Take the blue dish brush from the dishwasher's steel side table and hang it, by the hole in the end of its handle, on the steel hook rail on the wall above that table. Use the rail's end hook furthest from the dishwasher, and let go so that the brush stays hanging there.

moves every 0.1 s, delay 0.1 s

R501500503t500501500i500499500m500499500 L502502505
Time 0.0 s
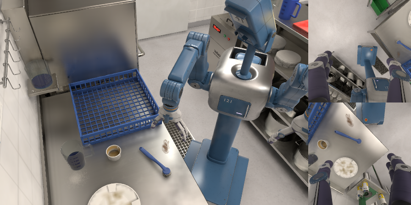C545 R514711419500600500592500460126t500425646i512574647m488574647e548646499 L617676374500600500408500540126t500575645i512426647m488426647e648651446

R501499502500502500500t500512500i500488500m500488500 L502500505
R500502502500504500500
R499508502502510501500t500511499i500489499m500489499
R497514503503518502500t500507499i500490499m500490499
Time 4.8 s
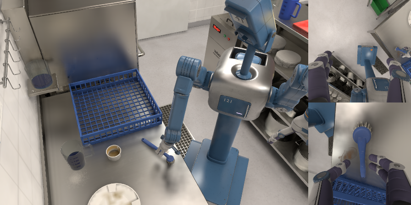C545 R512789451486594531432514428043t500469645i512530647m488530647e538663477 L617676374500600501408500540126t500575645i512426647m488426647e648652445

hold
hold
R501504501t500505500i500495500m500495500
R501508501500499500500
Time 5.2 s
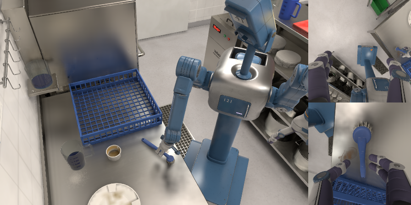C545 R512789451486594531432514428043t500469645i512529647m488529647e538664476 L617676374500600500408500540126t500575645i512426647m488426647e648652445

R500511501t500505500i500495500
R499512500500500500500t500505500i500495500m500495500
R500508501t500505500i500495500m500495500
R500505502t500505500i500495500m500495500
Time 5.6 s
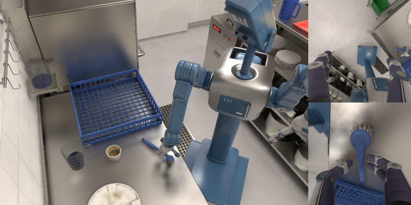C545 R512794451486594531433514428031t500475645i512524647m488524647e537667473 L617676374500600500408500540126t500575645i512426647m488426647e648652445

Rt500505500i500495500m500495500
Rt500505500i500495500m500495500
Rt500505500i500495500m500495500
Rt500505500i500495500m500495500
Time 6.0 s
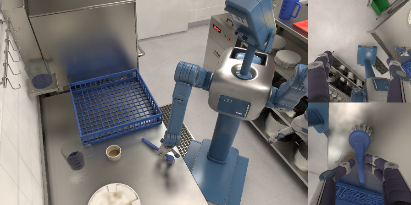C545 R512795451486594531432514428019t500481645i512518647m488518647e537668473 L617676374500600500408500540126t500575645i512426647m488426647e648652445

Rt500505500i500495500m500495500
Rt500505500i500499500m500495500
Rt500499500m500495500
Rt500505498i500495498m500496499
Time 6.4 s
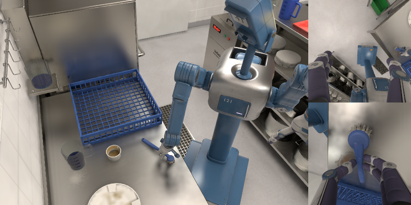C545 R512795451486594531432514428013t500485646i512516647m488514647e537668473 L617676374500600500408500540126t500575645i512426647m488426647e648652445

Rt500515493i500487495m500490495
Rt500524488i500481492m500484492
Rt500525486i500480491m500482491
Rt500524487m500485493
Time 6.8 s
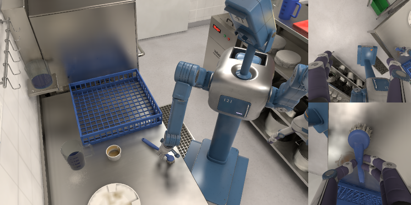C545 R511795451486594531433514428008t500487645i512515646m488511645e537668473 L617676374500600500408500540126t500575645i512426647m488426647e648652445

R501499501i500479491m500485493
R501495501t500522489e496510490 L502498505e489514476
R500488501e495502490 L503490505e489507476
R500481502e495495490 L503483505e489501474
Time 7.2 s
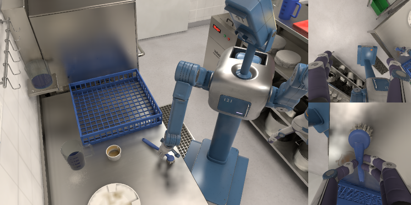C545 R512794451486594531433514428006t500489644i512515647m488511645e537667473 L617674374500600500408500540126t500575645i512426647m488426647e648651445

R500474503e495490492 L502477506e487500471
R501470502t500520490i500478490m500484493e497487493 L502474506e485503468
R501475502e496491491 L502478505e487502471
R500477502e495492490 L503481505e488500473
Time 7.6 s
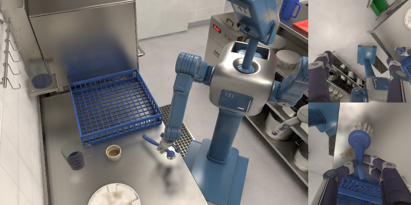C545 R512783451486594531433514428006t500489644i512515647m488511645e537657474 L617663374500600500408500540126t500575645i512426647m488426647e647642444

R500479502e495493489 L503482505e489499474
R500477502e495492489 L503480506e488500473
R501479502e495494488 L503483507e489498475
R501485502e494498486 L503489506e491496479
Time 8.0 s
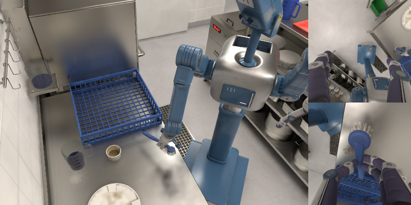C545 R511773451486594531433514428006t500489644i512515647m488510646e537647474 L617653374500600500408500540126t500575645i512426647m488426647e648633444

R500493502
L502501505
L502504505500500500500
R500498501 L502503505
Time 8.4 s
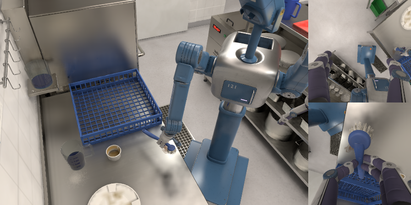C545 R512771451487594531432514428006t500489644i512515647m488510646e536643473 L617651374500600500408500540126t500575645i512426647m488426647e648626446

hold
hold
R500494502i500477489m500485493
R498489500500499500500
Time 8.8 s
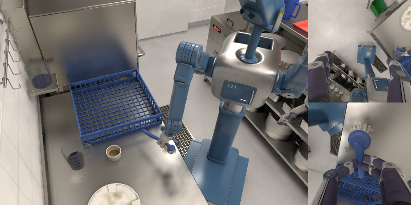C545 R512770451486594531433514428006t500489644i512515647m488510646e537643473 L617651374500600500408500540126t500575645i512426647m488426647e648626447

R492481497499496500500
R486472494498492500500
R478464491497487500500
R471460489497483500500
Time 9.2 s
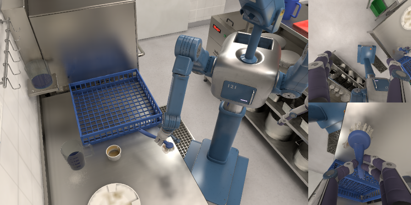C545 R507761448484595528439513421006t500489644i512515647m488510646e536638478 L617651374500600500408500540126t500575645i512426647m488426647e648626447

R466458489497481501500
R464459490497481503500
R462459492498481504500
R461459494498481504500
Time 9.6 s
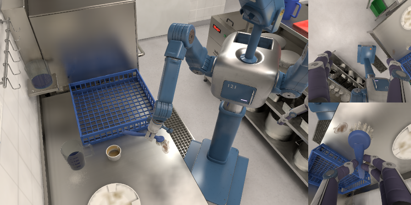C545 R492743442477596517464508407006t500489644i512515647m488510646e529632491 L617651374500600500408500540126t500575645i512426647m488426647e648626446

R461460497499482505500
R460460500499483506500
R458460502499483507500
R458460505500484508500
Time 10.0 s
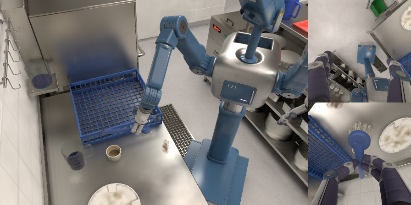C545 R474726439467594507491504400006t500489644i512515647m488510646e522630504 L617651374500600500408500540126t500575645i512426647m488426647e648626446

R458461509502485509500
R458461512502486509500
R457461515503487509500
R457462518503488509500
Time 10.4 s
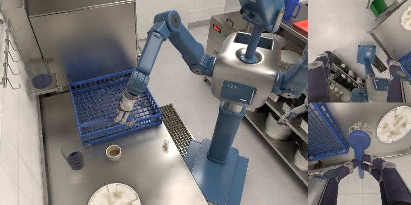C545 R455709441456590499514505401006t500489644i512515647m488510646e515631516 L617651374500600500408500540126t500575645i512426647m488426647e648626446

R457462522504489509500
R457463525505490509500
R459464528506491509500t500519490i500476488
R461465530506492508500
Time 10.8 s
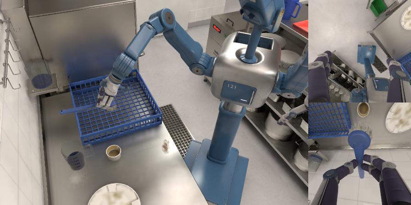C545 R435693449445584495529514405006t500489644i512515647m488510646e509634526 L617651374500600500408500540126t500575645i512426647m488426647e648626446

R464467530506494507500
R468469529506496506500
R474470525505497506500
R481472520504497504500
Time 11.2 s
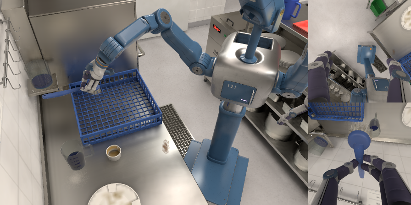C545 R419679460438578496536524410006t500489644i512514647m488510645e506637532 L617651374500600500408500540126t500575645i512426647m488426647e648626446

R489477513503498503500
R494481507501499502500
R498487504500499502500
R501493502
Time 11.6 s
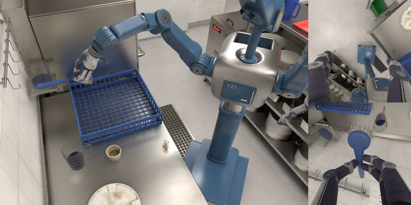C545 R413670463435576497538528412006t500489644i512514647m488510645e506637531 L617651374500600500408500540126t500575645i512426647m488426647e648626446

R502497503
hold
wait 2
R502497505
R502494504
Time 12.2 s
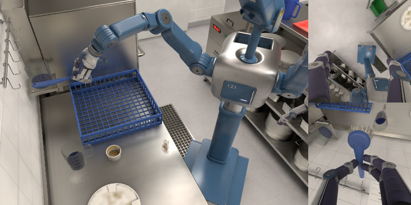C545 R413669462435576496538529412006t500489644i512514647m488510645e506636530 L617651374500600500408500540126t500575645i512426647m488426647e648626446

R501490503499501500500
R499486501498501500500
R497484500497501500500
R496486499497500500500
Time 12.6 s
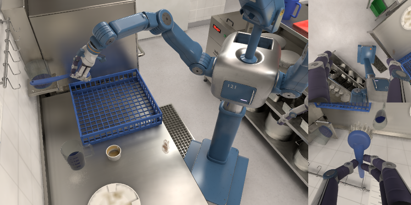C545 R412664462435576495538527412006t500489644i512514647m488510645e507636527 L617651374500600500408500540126t500575645i512426647m488426647e648626446

R494489498496500500500
R493492497496501500500
R492496496496501500500
R493500497497501500500
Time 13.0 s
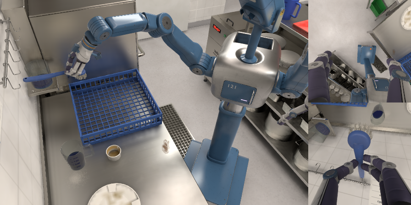C545 R408659459435576492538522410006t500489644i512514647m488510645e507637520 L617651374500600500408500540126t500575645i512426647m488426647e648626447

R495503499497501500500
R497504501
R500503504t500518491i500476487
R503503506
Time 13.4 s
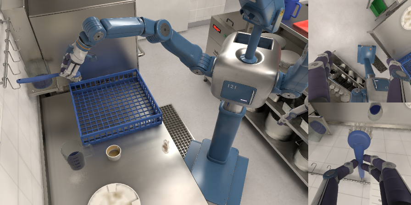C545 R404659455435576489537519409006t500489644i512514647m488510645e505640513 L617651374500600500408500540126t500575645i512426647m488426647e648626447

hold
hold
hold
hold
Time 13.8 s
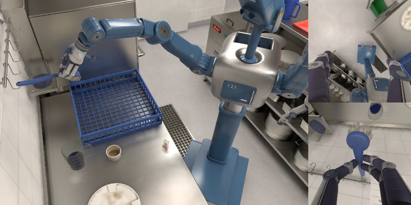C545 R403659455435575489537519409006t500488644i512513646m488510645e504641512 L617651374500600500408500540126t500575645i512426647m488426647e648626447

hold
hold
R506503507
hold
hold
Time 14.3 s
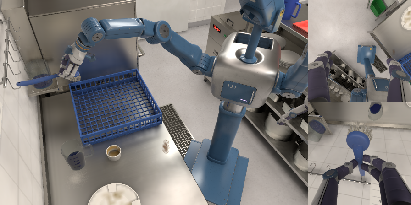C545 R403660455435575489537519409006t500488645i512513646m488510645e504641513 L617651374500600500408500540126t500575645i512426647m488426647e648626446

hold
Rt500517491i500487495m500489495
R505504506m500491496
R504506506501501501500t500495505i500507506m500504504
